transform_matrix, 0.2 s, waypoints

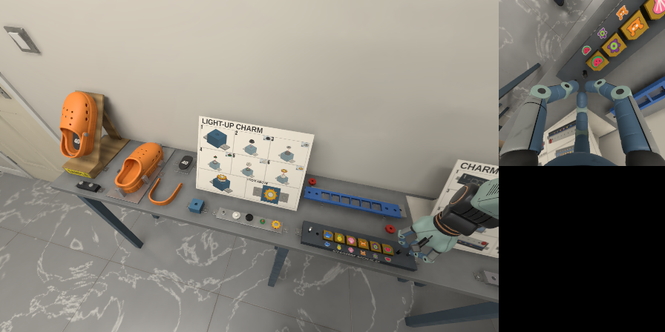R 398 -188 85, 1 -1 -100, 97 25 0, 11, tips 0 -14 145, 12 7 145, -11 6 145. Base. Camera 48 231 730, 63 17 -76, 26 -97 0
matrix: -0.247 0.969 0.005 0.398 0.969 0.247 -0.008 -0.188 -0.009 0.003 -1.000 0.085; gripper: 0.011; thumb: 0.000 -0.014 0.145; index: 0.012 0.007 0.145; middle: -0.011 0.006 0.145
base: 0.000 0.000 0.000

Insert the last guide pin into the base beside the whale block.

matrix: -0.111 0.984 0.142 0.398 0.989 0.123 -0.079 -0.229 -0.095 0.131 -0.987 0.110; gripper: 0.016; thumb: 0.000 -0.016 0.146; index: 0.015 0.008 0.146; middle: -0.013 0.008 0.146
